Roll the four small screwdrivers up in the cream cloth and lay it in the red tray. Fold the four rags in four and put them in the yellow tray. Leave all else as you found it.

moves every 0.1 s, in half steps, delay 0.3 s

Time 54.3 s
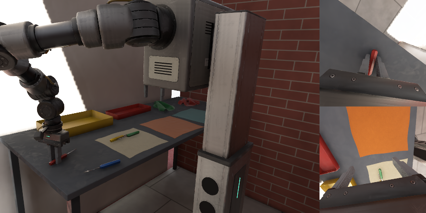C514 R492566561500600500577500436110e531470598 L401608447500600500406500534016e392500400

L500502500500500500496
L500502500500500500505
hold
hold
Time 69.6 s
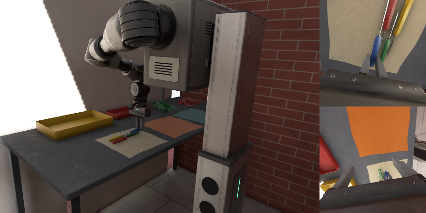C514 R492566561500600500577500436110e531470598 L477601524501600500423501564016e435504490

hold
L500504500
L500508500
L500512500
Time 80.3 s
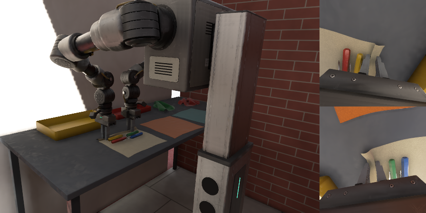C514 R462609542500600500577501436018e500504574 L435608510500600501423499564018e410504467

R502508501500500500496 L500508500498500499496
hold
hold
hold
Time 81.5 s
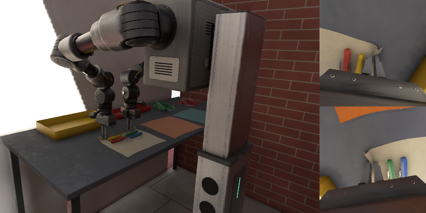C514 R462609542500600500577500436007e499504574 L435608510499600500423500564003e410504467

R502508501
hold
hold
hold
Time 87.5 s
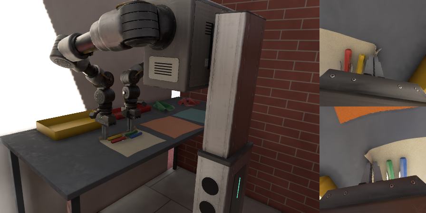C514 R462608542499600501577501436006e500504574 L435608510499600500424499564002e410504467

R507488495505500504500 L508488494505500504500
R507488495505500504500 L507488492503500505500
R508488494506500505500 L507488492503500505500
R510488495505500507500 L508490494505500507500
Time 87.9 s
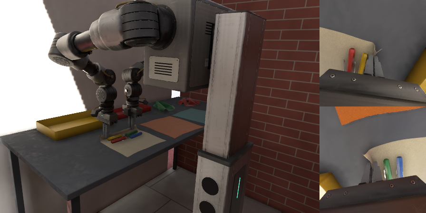C514 R464605541496600503577505436006e500502576 L437605508496600503423495564002e409502466

R511490494505498507500 L509490492505500507500
R508490494505500507500 L509490492505500507500
R509490492506500505500 L508490494505500507500
R509490492506500505500 L508490491505500507500
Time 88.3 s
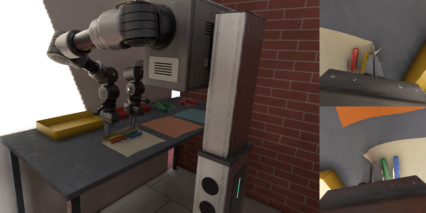C514 R465602540492599506576510436006e501500576 L438602507492599506423490563002e408501466

R509490492506500505500 L508490491505500507500
R509490492505500507500 L509490492505500507500
R509492492506500508500 L509492492505500507500
R512492492506500508500 L511492491506500508500
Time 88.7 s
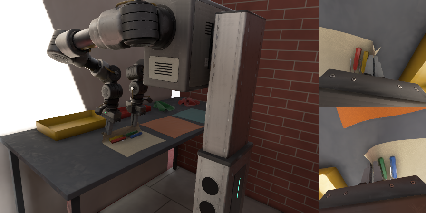C514 R467600538488599510576516437006e500499576 L440600506488599510424484563002e408499466

R511492491506500508500 L511492491506500508500
R511494491506500508500 L511494491506500508500
R512496492508500507500 L511496491506500508500
R512496492508500507500 L512496492506500508500
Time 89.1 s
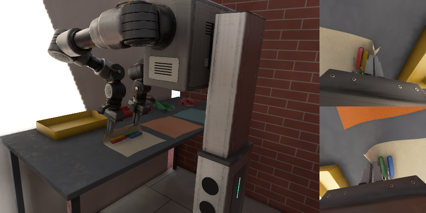C514 R469597536482597514575523438006e499498575 L442597504482597514425477562002e409498467

R511496491508500507500 L512496489506500508500
R511496491506500508500 L512496489506500508500
R513496490506500508500 L512496489505500510500
R512496492506500508500 L511496491506500508500e525494527
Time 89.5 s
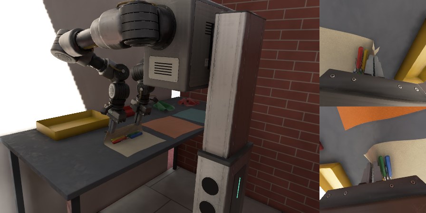C514 R471596535478596519574529439006e497498573 L444596502478596518426471561002e411499469

R509498492506500505500 L508498494505500507500e520488525
R505500497505500504500 L504498495503500505500e514488520
R501500498 Le510492513
R501502498
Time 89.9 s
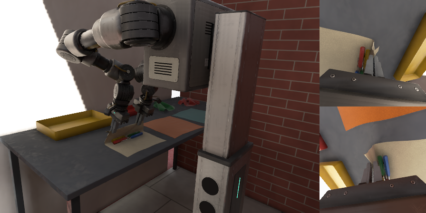C514 R473595533472593523572536440006e495499570 L446595500473593522428465560002e414499473

hold
hold
hold
R501502498499500502500 L501504498503500500500
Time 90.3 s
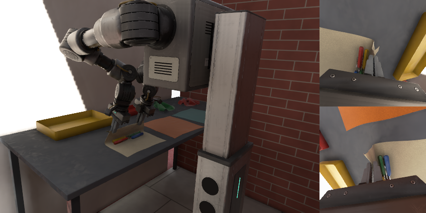C514 R474594532471593524571537441006e493499568 L447594500471593523429463560002e416497476

R505504497499498504500 L505506497506500500500
R508506494499498507500e498504499 L509506492508502499500
R511506491498498509500e500506500 L511506491508504499500
R512506489498496509500e503510500 L511506491510504501500
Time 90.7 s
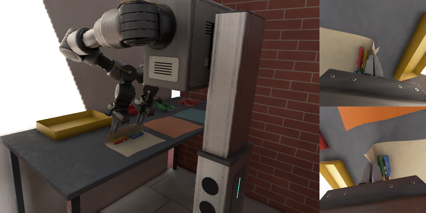C514 R474595532471593523571538441006e493499568 L447595500471593524429462559002e416497476

R512508489498496509500e504514501 L511508491510504501500
R512510492498496509500e504514498 L512510492510504501500
R511510494498498509500 L511510491508502499500
R509510492498498509500 L509510492508502499500
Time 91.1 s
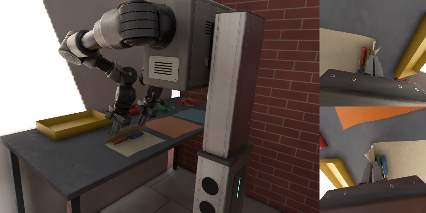C514 R476595530465591522570541442006e494501568 L449595498472591531430459558002e416500475

R511512491498498509500 L509512492508502499500
R509514492499498507500 L509514492507504501500
R508514494500498506500 L508516491507502501500
R507516495500498506500 L507516492504502501500
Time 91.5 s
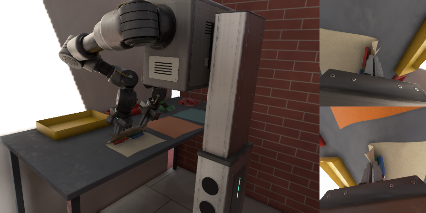C514 R478597529459589519569544442006e494504568 L451597496473589537431456557002e416503474

R507518495 L507516492504502501500
R507518495500498503500 L507516495504502501500
R507516495500498503500 L507518495504500501500
R508516497500498506500 L505518494504500501500
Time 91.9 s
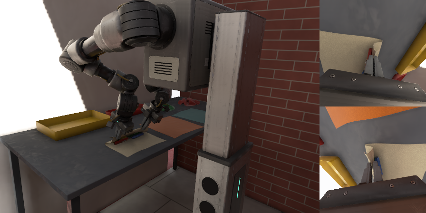C514 R480600527455587519567547443006e496510567 L453600495474587541432453556002e417509473

R507516495 L505516494504502501500
R507514495500500503500 L504512495
L500508497e502500501
L498506499
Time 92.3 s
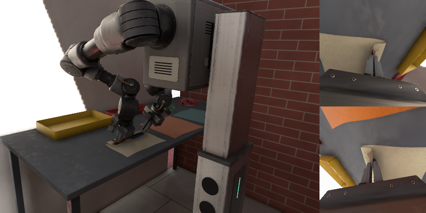C514 R481603526452586518567549444006e497512567 L454603494473586544433451555002e418512472

L500504500
L500502500
hold
R500504500
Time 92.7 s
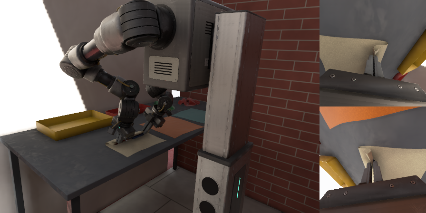C514 R482604526451585518566550444006e497515566 L455604493474585545433450555002e418513471

hold
hold
hold
L500502500502500501510
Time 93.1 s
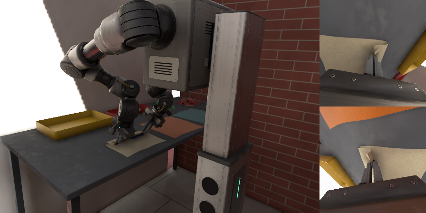C514 R482604525451585518567550444006e497515566 L455604493474585545433450555002e418513472

R500502500499498502506
R501502498
R503502500500500500509 L500502500500500500515
R501504498500500500500
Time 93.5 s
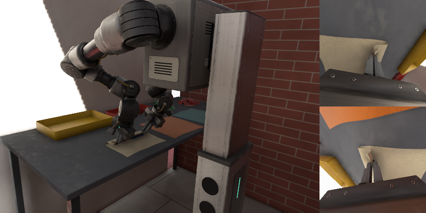C514 R481604525451585518567550444006e497515566 L455604493473585545433450555002e418513472

L501502498
R500502500
hold
hold
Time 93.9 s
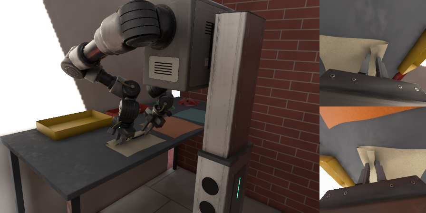C514 R482604525451585518567550445018e498515567 L455604493473585545433450555018e418514472

hold
hold
R504506495498500499500 L504506495497500497500
R511508491495500493500 L509508492494500495500
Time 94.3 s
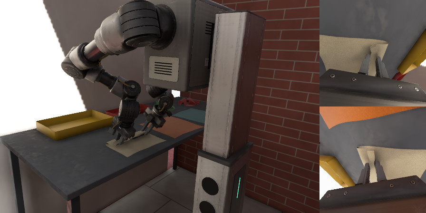C514 R482604525451585518567550444018e498515567 L455604493473585545433450555018e419514472

R517510486494500489500 L516510487492500491500
R520510483490500487503 L520510483489500488500e474508469
R521506481487500484500e522498527 L524506481487500484500e468512454
R518500482486500483506e522490532 L522500484484500481509e466510450
R510490488486500483500 L515490492486500483500e469492465
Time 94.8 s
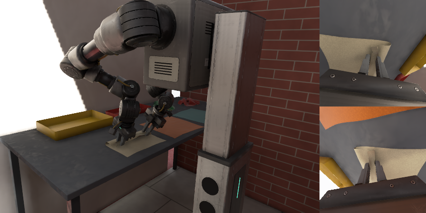C514 R484605524454588516568546443018e499515568 L457605492476587542432454557018e417514471

R501482496486500485507 L506482500489500485515e473476479
R494476500488500487500 L500478506490500487500
R494478500489500488508 L499480507489500488509
R490480502490500487500 L497480510489502485500
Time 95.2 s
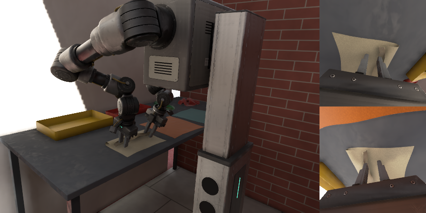C514 R487605520465593507573533440027e502514573 L461605489486593533427468561027e412515462

R489484504489500485508 L494482510487500484508
R482488506487500484500 L490488515487500484500
R482492506486500483508 L490492518486500483507
R481496510486500483500 L489496519486500483500
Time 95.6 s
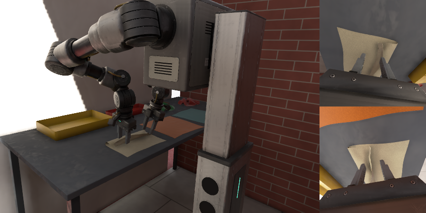C514 R486599521475597499575519437048e505505579 L460599490497597525425481563049e406508459

R479496509485500484507 L487496518487500484508
R479498509485500484500 L488498516487500484500
R478498507485500484508 L487498518486500483507
R481500507487500484500 L487500518486500483500
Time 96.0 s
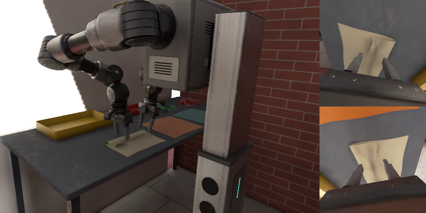C514 R482598522485598491577506436058e507502582 L459598493507598517423494564057e404505456

R481498510487500484500 L487500518487500484503
R486500507490500487500 L491500513491500489500
R490500505494500492500 L495500509495500493500
hold
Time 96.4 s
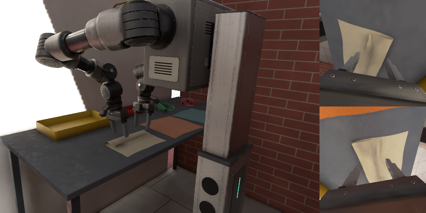C514 R478597523496598481577491436073e509501584 L456597497518598507424510564072e403503455

R498502499500500500503 L500502500498500499500
hold
R500502500
hold
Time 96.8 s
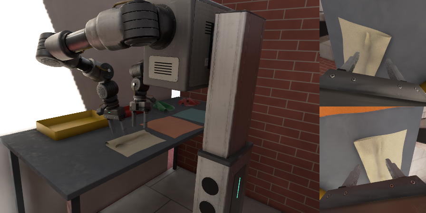C514 R476596524502597476576483437073e508500583 L455597499524597503424517563075e403502456

hold
hold
R499504502502500501491 L499502502503500503491
R495504503503500505473 L495504506505500504474
R489506506506500508500 L491506508506500508500
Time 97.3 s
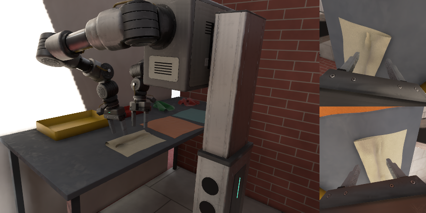C514 R476596524502597476576483437076e508500583 L455597499524597502424517563075e403502456

R488506508508500509460 L489506509508500509463
R487508510508500509500 L490506512508500509500e500492506
R487508510508500509472 L488508511508498509475
R487510510509500511500e497500497 L487510512509500511500
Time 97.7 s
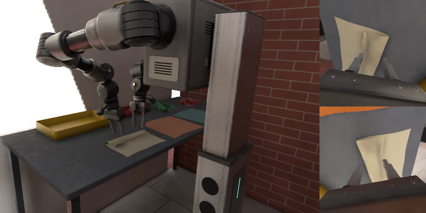C514 R475597525498598479576488437050e508500583 L454597500520598505424512564047e403502456

R488514508508500512494e497500497 L489512509509500511495
R492520506 L493518508
R495522503502500504500 L497524503503500503500
R499520502 L499520502502500501500
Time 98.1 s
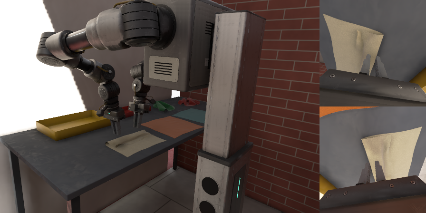C514 R472598527491598485577497436011e508501583 L451598503514598511423503564012e403502456

R500514500 L500514500
hold
L500504500
hold
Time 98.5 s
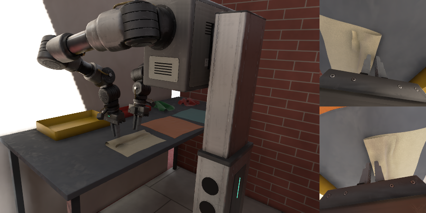C514 R471602528489598486577500436011e508503582 L450602503511598514423500564013e404505456

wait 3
R500504500
L500504500
R500506500 L500506500
R503506497 L504506498
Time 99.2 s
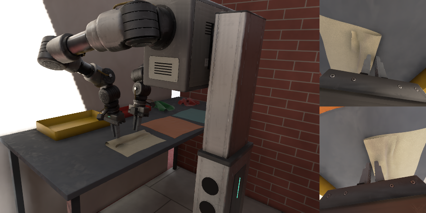C514 R471602528489598486577500436011e508503582 L450602503511598514423500564013e404505456

R508506491 L511506494
R513504488 L515504489
R516504487 L516504487
R515504489 L515504489
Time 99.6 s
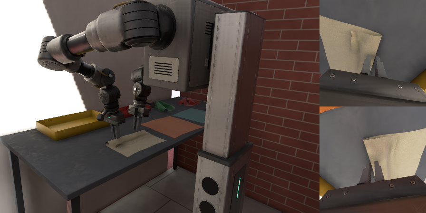C514 R471603528489598486577500436011e508504582 L451603503511598514423500564013e404506456

R513504488 L515506489
R513506488 L515506489
R515506486 L513506488
R516504487 L513504488
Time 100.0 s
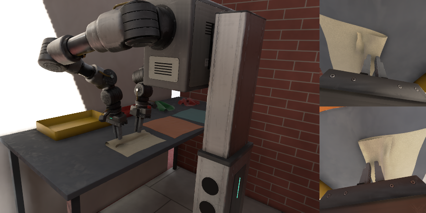C514 R474604525489598486577500436011e508505582 L454603501511598514423500564013e404507456

R516506487 L515506489
R513504488 L515506489
R513504488 L515506489500500500497
R511504491 L511504491500500500494
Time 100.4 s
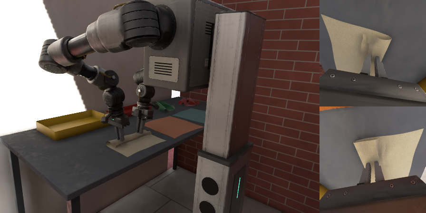C514 R477604523489598486577500436011e508506581 L456604499511598514423500564013e405508456

L507504495500500500497
hold
L500508500500500500509
hold
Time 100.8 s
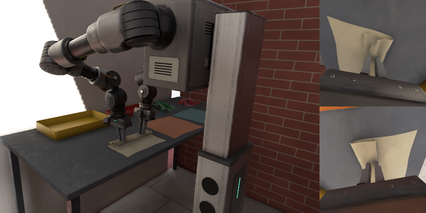C514 R479604521489598486577500436011e508507581 L459604497511598514423499564012e405510456

hold
hold
hold
hold
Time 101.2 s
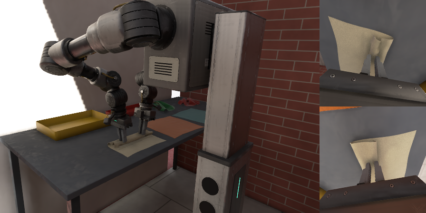C514 R479604520489598486577500436011e508507581 L459604497511598514423499564013e405510456

hold
hold
hold
R500504500
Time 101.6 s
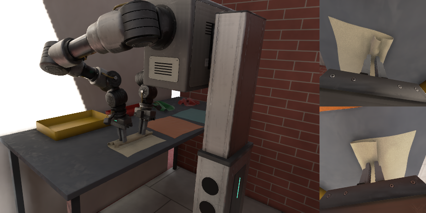C514 R479604520489598486577500436011e508507581 L459604497511598514423499564013e405510456

R501504498 L501504498
R505506497 L505504497
R509506492 L509504492
R511504491 L511504491
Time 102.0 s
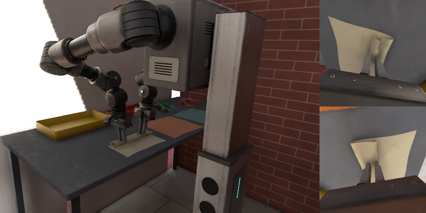C514 R479604520489598486577500436012e508507581 L459604497511598514423499564013e405510456

R511504491 L511504491
R511506491 L511506491
R511506491 L511504491498500499500
R511504491 L511504491498500499497
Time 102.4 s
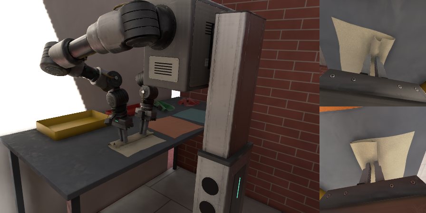C514 R481604519489598486577500436012e508508580 L461604495511598514423499564013e405510456

R509504492 L509506492498500499494
L507504495500500500494
L503506497500500500503
hold
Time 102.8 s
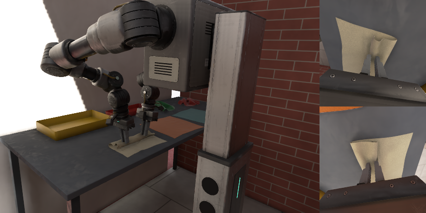C514 R483604518488598486577500436012e508509580 L463604494511598514423500564013e406511456

hold
hold
hold
hold
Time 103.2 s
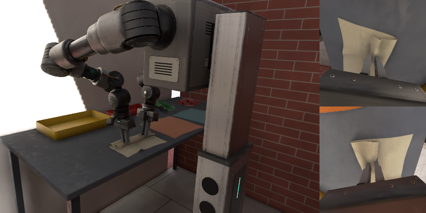C514 R483604517489598486577500436012e508509580 L463604493511598514423500564012e406511457

hold
L500506500
R499506502 L497504500
R496506505 L495506503
R491504508 L491504508
